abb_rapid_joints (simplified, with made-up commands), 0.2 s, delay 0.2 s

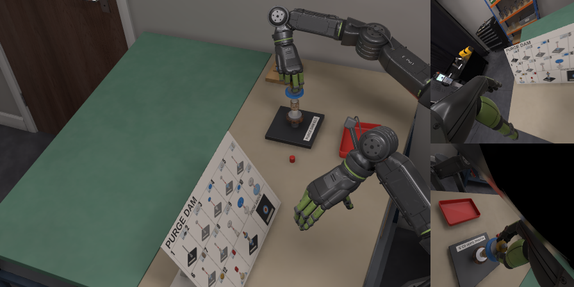R joints 123 67 -122 40 135 -114 -109, 395 -562 193, 1 1 -100, 1 100 1, 17, tips 14 31 124, 24 63 125, 6 63 126, -10 42 56, -22 42 51. L joints 114 22 -70 81 -105 103 -124, 525 74 364, 0 0 -100, -100 0 0, 96, tips 15 12 123, 21 -106 124, 4 -106 125, -13 -107 122, -28 -104 102. Torso joints 397. Base. Camera 838 887 1459, -8 -71 -70, -97 21 -10
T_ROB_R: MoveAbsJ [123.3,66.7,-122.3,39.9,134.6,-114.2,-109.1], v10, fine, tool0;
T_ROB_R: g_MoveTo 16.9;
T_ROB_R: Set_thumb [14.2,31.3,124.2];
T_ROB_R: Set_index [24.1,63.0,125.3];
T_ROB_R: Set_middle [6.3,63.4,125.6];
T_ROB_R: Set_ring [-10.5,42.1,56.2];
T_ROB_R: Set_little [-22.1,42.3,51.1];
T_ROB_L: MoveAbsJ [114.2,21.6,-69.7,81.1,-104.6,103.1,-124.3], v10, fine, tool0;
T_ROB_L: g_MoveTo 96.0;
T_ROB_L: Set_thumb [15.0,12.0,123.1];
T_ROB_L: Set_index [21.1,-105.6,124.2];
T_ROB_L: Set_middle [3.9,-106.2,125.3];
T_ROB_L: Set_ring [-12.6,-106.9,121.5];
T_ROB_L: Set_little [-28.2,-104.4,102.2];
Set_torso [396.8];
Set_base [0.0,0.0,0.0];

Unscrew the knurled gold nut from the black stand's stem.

T_ROB_R: MoveAbsJ [123.6,66.6,-122.3,40.0,134.6,-114.4,-108.6], v20, fine, tool0;
T_ROB_R: g_MoveTo 4.2;
T_ROB_R: Set_thumb [14.2,33.1,123.7];
T_ROB_R: Set_index [23.6,62.5,124.7];
T_ROB_R: Set_middle [6.3,62.3,125.1];
T_ROB_R: Set_ring [-10.7,42.3,56.1];
T_ROB_R: Set_little [-21.6,41.9,51.2];
T_ROB_L: MoveAbsJ [114.1,21.7,-69.7,81.1,-104.6,103.0,-124.4], v10, fine, tool0;
